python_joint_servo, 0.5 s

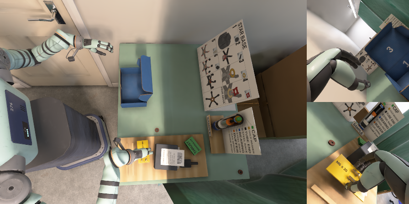R joints 54 71 -64 123 51 -88 115, 495 -259 62, 12 -2 -99, 97 -23 12, 43, tips 13 11 105, 18 66 105, 4 67 105. L joints 6 32 10 136 55 -60 20, 475 251 195, 63 -23 -74, -70 25 -67, 43, tips 12 -11 104, 18 -67 106, 4 -67 105. Torso joints 224. Base. Camera 493 -245 930, 15 24 -96, 94 -33 7
right.servo_j([0.938, 1.232, -1.111, 2.153, 0.890, -1.531, 2.013])
right.gripper.move(0.043)
right.move_thumb(0.013, 0.011, 0.105)
right.move_index(0.018, 0.066, 0.105)
right.move_middle(0.004, 0.067, 0.105)
left.servo_j([0.112, 0.561, 0.167, 2.379, 0.963, -1.045, 0.345])
left.gripper.move(0.043)
left.move_thumb(0.012, -0.011, 0.104)
left.move_index(0.018, -0.067, 0.106)
left.move_middle(0.004, -0.067, 0.105)
torso.move(0.224)
base.move(0.000, 0.000, 0.000)

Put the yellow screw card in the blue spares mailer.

right.servo_j([1.021, 1.183, -1.083, 2.226, 1.057, -1.740, 2.114])
right.gripper.move(0.029)
right.move_thumb(0.014, 0.023, 0.103)
right.move_index(0.018, 0.058, 0.104)
right.move_middle(0.004, 0.062, 0.104)
left.servo_j([0.112, 0.561, 0.167, 2.377, 0.964, -1.044, 0.344])
left.move_thumb(0.012, -0.011, 0.105)
left.move_index(0.018, -0.067, 0.105)
